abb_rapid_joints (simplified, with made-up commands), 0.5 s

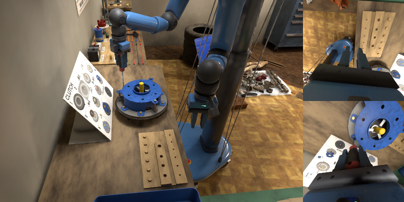R joints -34 28 82 0 -110 -6, 506 73 250, 0 0 -100, -64 77 0, 33. L joints 61 -9 122 0 -112 -159, 223 472 202, 1 2 -100, 99 -14 1, 24. Torso joints 836. Base. Camera 458 990 742, -9 -78 -63, -99 10 1
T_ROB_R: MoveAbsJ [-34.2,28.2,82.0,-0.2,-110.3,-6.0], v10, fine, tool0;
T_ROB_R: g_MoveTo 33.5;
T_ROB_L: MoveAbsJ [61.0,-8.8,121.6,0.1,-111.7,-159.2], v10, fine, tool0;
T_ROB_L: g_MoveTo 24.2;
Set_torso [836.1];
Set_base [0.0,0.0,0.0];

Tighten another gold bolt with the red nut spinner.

T_ROB_R: MoveAbsJ [-34.2,28.5,83.5,-0.2,-112.1,-5.9], v30, fine, tool0;
T_ROB_R: g_MoveTo 0.0;
Set_base [0.1,0.0,0.0];
